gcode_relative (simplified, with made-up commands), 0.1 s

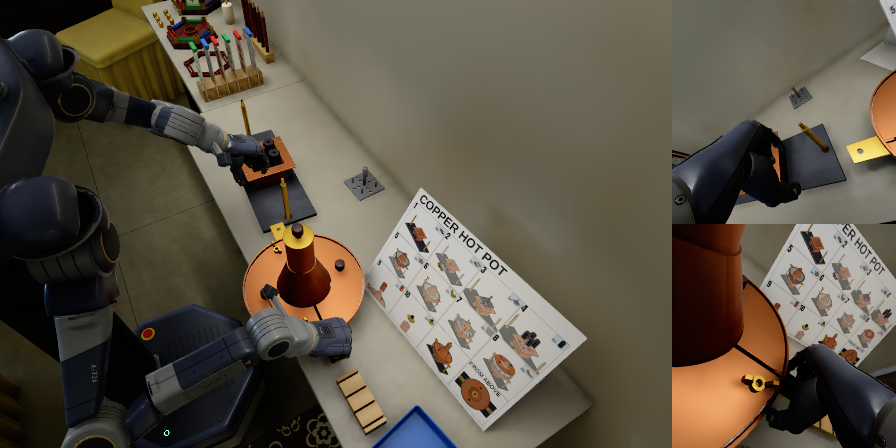R 426 -355 829, 2 0 -100, 100 0 2, 37, tips 15 11 124, 15 83 126, 7 43 74, -10 40 66, -22 39 60. L 406 91 953, 1 0 -100, -97 -23 -1, 32, tips 15 -14 125, 15 -79 126, 7 -44 74, -10 -40 66, -22 -39 59. Base. Camera 287 -706 1741, 25 57 -79, 91 -41 -1

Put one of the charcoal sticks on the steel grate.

T1 G91 G1 X0.0 Y0.0 Z0.0 A0.0 B0.0 C0.0 S36.7
T2 G91 G1 X11.5 Y19.6 Z0.0 A0.4 B0.2 C2.8 S32.1
